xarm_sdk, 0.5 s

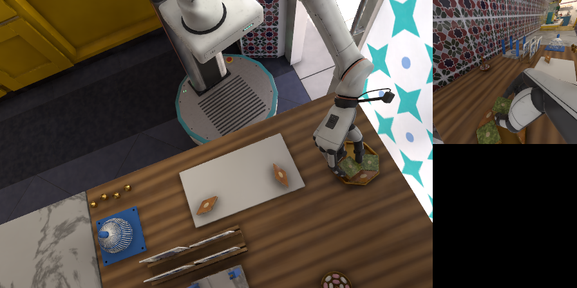R 783 55 81, 64 3 -77, 5 -100 0, 27, tips 22 33 176, 22 100 178, 9 63 95, -14 59 85, -31 58 77. Base. Camera 831 -281 1011, -37 4 -93, 55 81 -18
arm.set_servo_cartesian([783.1, 55.0, 80.6, -179.8, -39.8, 2.5])
arm.set_gripper_position(166)
arm.move_thumb(22.2, 33.4, 176.1)
arm.move_index(21.6, 99.9, 177.6)
arm.move_middle(9.0, 62.7, 95.2)
arm.move_ring(-14.1, 58.8, 84.6)
arm.move_little(-30.9, 57.7, 76.6)
base.move(0.0, 0.0, 0.0)

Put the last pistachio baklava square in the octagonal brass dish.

arm.set_servo_cartesian([779.9, 57.7, 61.0, -179.7, -38.2, 4.4])
arm.set_gripper_position(73)
arm.move_thumb(22.4, 37.0, 175.4)
arm.move_index(21.9, 96.4, 177.0)
arm.move_middle(9.0, 62.7, 95.1)
arm.move_ring(-14.5, 58.7, 84.9)
arm.move_little(-30.1, 57.2, 77.1)
base.move(0.0, -0.1, 0.0)
